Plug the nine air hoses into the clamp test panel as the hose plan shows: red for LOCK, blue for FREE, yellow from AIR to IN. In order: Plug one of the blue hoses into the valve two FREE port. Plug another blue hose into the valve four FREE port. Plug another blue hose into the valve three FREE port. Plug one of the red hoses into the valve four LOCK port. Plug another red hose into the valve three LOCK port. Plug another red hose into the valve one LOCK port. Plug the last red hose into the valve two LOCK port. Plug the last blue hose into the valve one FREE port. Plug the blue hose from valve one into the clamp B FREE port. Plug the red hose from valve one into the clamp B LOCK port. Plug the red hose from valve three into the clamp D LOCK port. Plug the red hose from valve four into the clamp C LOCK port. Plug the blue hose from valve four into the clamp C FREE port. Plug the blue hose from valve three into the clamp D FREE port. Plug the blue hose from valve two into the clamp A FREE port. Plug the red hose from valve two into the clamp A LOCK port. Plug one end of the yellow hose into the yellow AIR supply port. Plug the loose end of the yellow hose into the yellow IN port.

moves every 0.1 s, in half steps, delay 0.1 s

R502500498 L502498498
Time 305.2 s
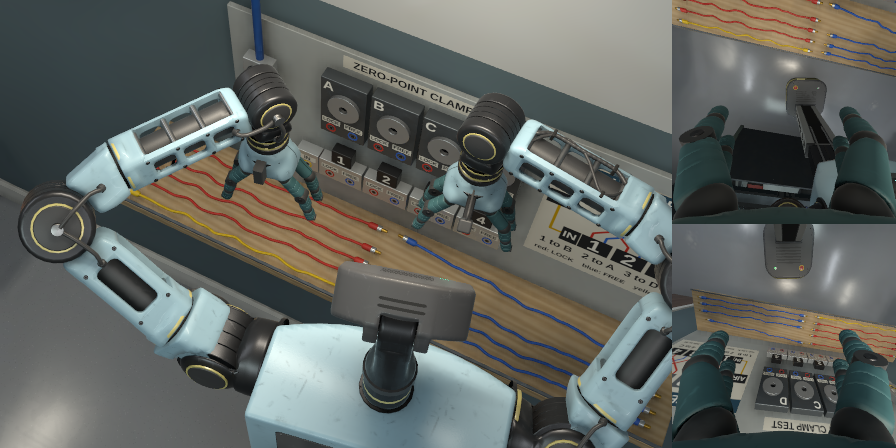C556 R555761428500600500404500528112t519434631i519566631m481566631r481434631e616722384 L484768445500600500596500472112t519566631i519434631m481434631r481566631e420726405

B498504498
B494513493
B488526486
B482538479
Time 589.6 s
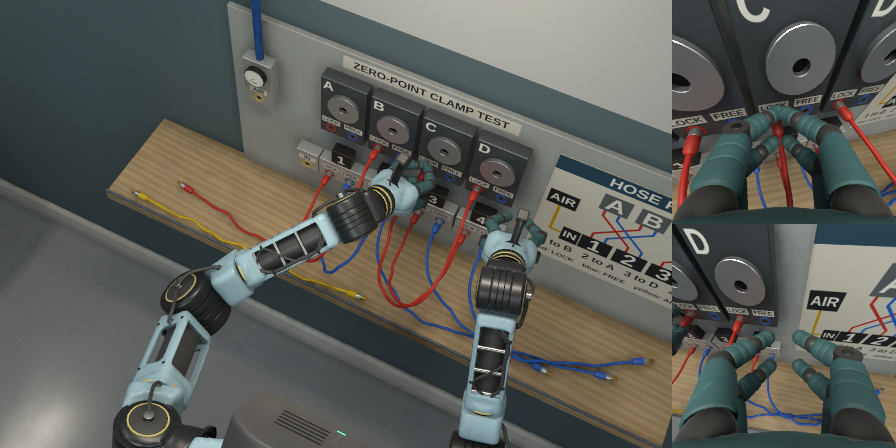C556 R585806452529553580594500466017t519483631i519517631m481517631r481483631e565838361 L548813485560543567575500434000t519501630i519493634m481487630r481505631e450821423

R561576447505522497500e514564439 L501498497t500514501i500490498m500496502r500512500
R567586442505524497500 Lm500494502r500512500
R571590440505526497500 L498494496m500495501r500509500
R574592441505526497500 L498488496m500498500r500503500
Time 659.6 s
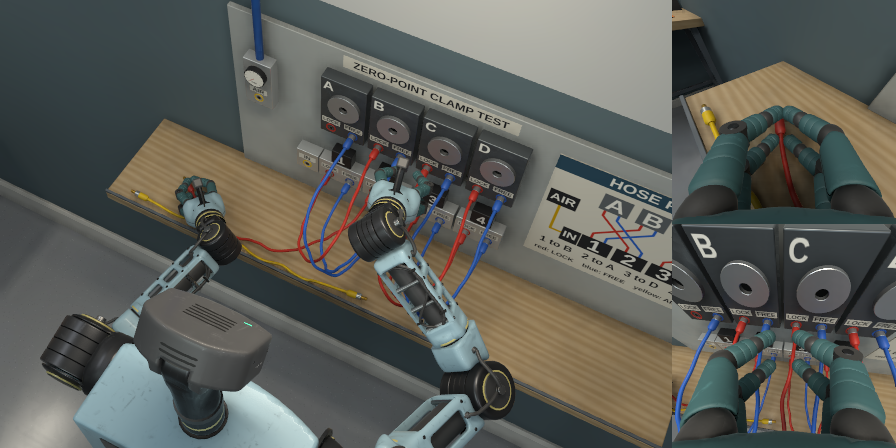C556 R539805476528553580594500467016t519484631i519516631m481517631r481483631e565821386 L435879522466540585593500537000t519505633i519492633m481487634r481507632e403865418

Lm500509496r500496498
Lt500487493i500519490m500522489r500483491
Lt500476485i500535477m500538476r500468478
Lt500467475i500546459m500550459r500457462
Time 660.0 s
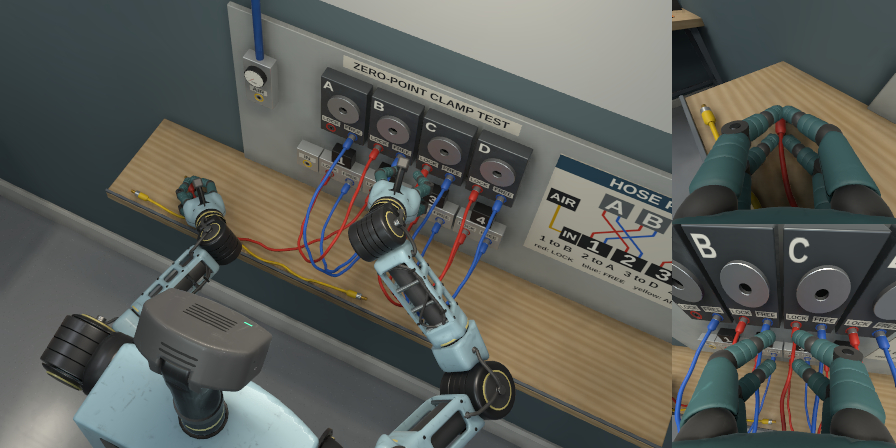C556 R539805476528553580594500467016t519484631i519516631m481517631r481483631e565821386 L435879522466540585593500537000t519504632i519493633m481487634r481506632e403865418

Lt500466474i500547455m500551455r500456458
L500500500m500551455r500456458
L499494498499502498500t500468475
L504478494499504498500
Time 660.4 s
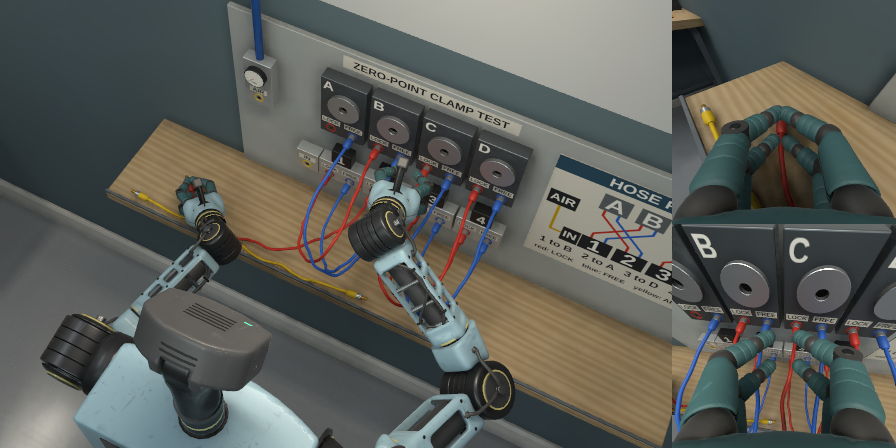C556 R539805476528553580594500467016t519484631i519516631m481517631r481483631e565821386 L435879522466540585593500537000t519502631i519493633m481488634r481505632e403865418

L510458488499510498500
L524430481500518500500
L538410477500528500500
L549396473497534499500e485490514
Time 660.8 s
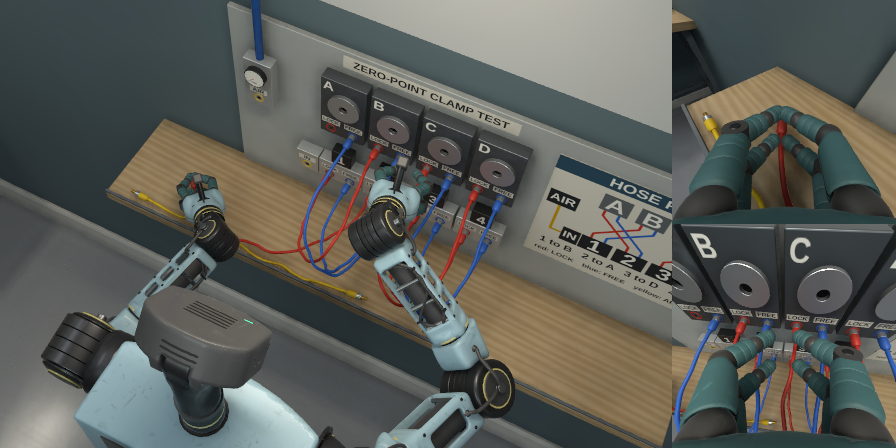C556 R539805476528553580594500467016t519484631i519516631m481517631r481483631e565821386 L437872520472541586595500531000t519502631i519493633m481488634r481505632e402865418

L558390473497538499500e487488524
L564388472497540499500e494484532
L572392469498540501500e506486535
L577394466500540500500e517484539
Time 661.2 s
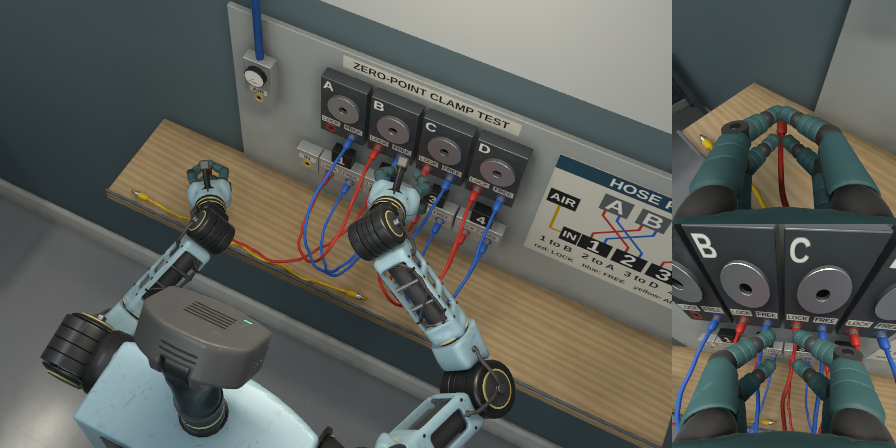C556 R539805476528553580594500467016t519484631i519516631m481517631r481483631e565821386 L447855516490543590599500511000t519502631i519493633m481488634r481505632e400863420

L583400465500538500500e528484542
L589404463502538499500e536482545
L591406464502538499500e544478548
L591406464502538499500e550474547
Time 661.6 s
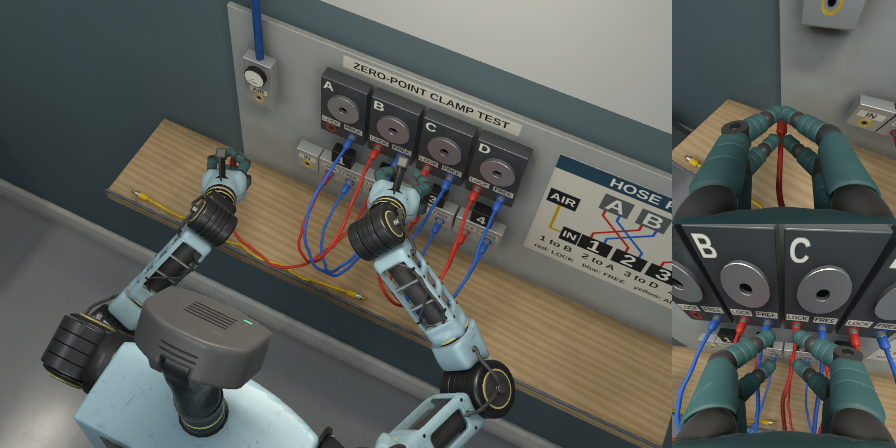C556 R539805476528553580594500467016t519484631i519516631m481517631r481483631e565821386 L461839511509543590599500490000t519502631i519493633m481488633r481505632e404861427

L591406464500538500500e555470548
L594410460502536499500e561468546
L598416458502534499500e565466541
L601426456504532498500e567466536
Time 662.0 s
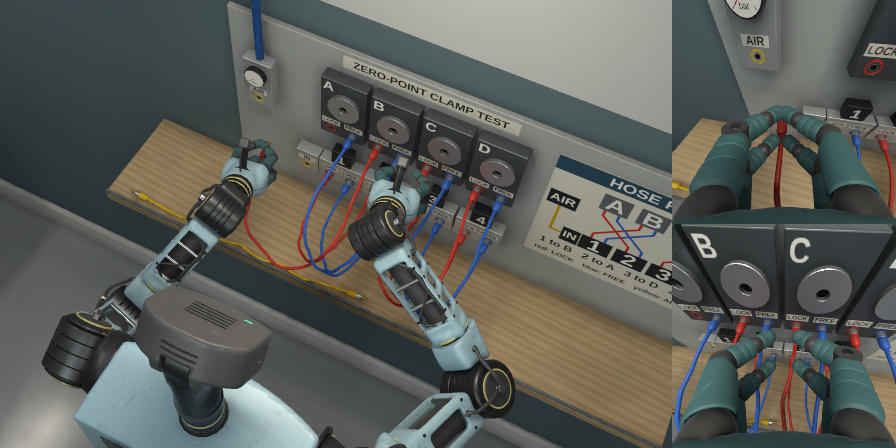C556 R539805476528553580594500467016t519484631i519516631m481517631r481483631e565821386 L476824505527542586595500470000t519502631i519493633m481488633r481505632e412857434

L601436461502530499500
L596450473502526499500
L582464486502522499500
L560478499501516497500
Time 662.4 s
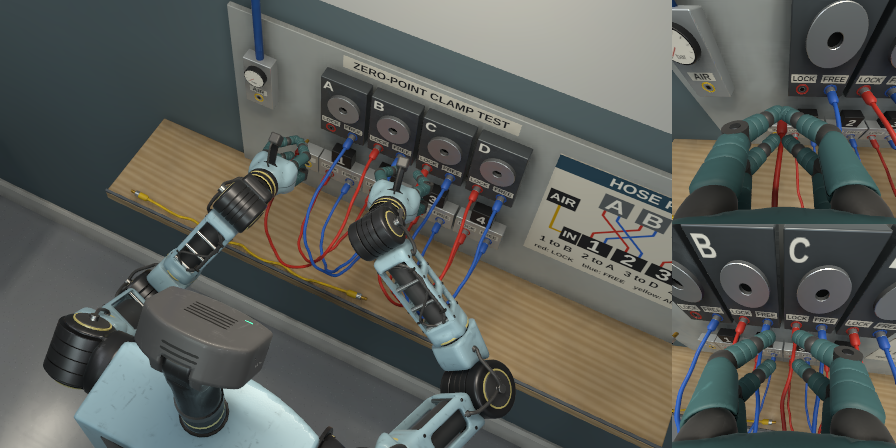C556 R539805476528553580594500467016t519484631i519516631m481517631r481483631e565821386 L493814500540541582589501455000t519502631i519493633m481488633r481505632e423851440

L539490507501512497500
hold
L506498504
hold
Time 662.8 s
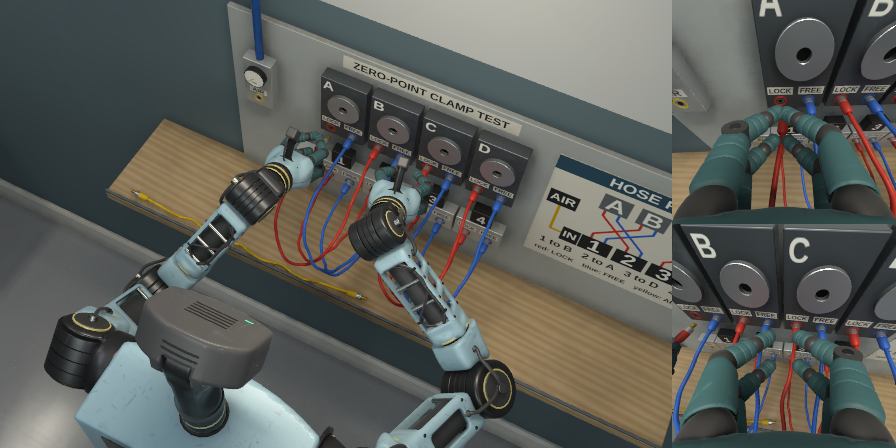C556 R539805476528553580594500467016t519484631i519516631m481517631r481483631e565821386 L500813501546541579586500450000t519502631i519493633m481488633r481505632e428848441

hold
hold
hold
hold
hold
